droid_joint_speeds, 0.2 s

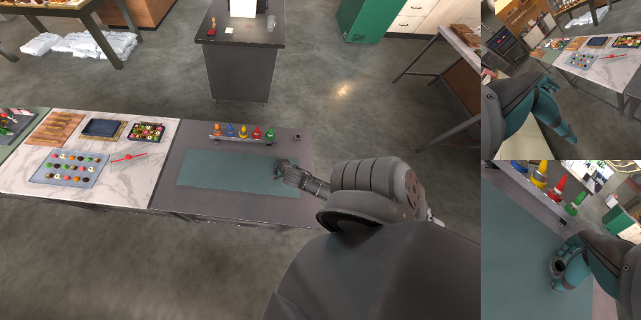R joints -54 13 17 125 -15 -58 72, 193 -463 21, 0 -1 -100, 46 -89 1, 57, tips 15 11 124, 24 83 125, 6 83 125, -10 40 66. L joints 50 50 -26 114 51 -98 35, 553 292 437, 0 0 -100, -100 0 0, 96, tips 15 12 123, 21 -106 124, 4 -106 125, -13 -107 122. Torso joints 498. Base. Head -60 62. Camera 193 -56 819, 24 -41 -88, -86 -50 0

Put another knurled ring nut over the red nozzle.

[0.01, 0.00, 0.00, -0.01, 0.00, 0.00, 0.00, 0.42, 0.001, 0.014, 0.001, 0.000, -0.013, 0.000, 0.000, -0.011, 0.000, 0.000, 0.000, 0.000, 0.00, 0.00, 0.00, 0.00, 0.00, 0.00, 0.00, 0.00, 0.000, 0.000, 0.000, 0.000, 0.000, 0.000, 0.000, 0.000, 0.000, 0.000, 0.000, 0.000, 0.000, 0.000, 0.000, 0.00, 0.00, 0.00]
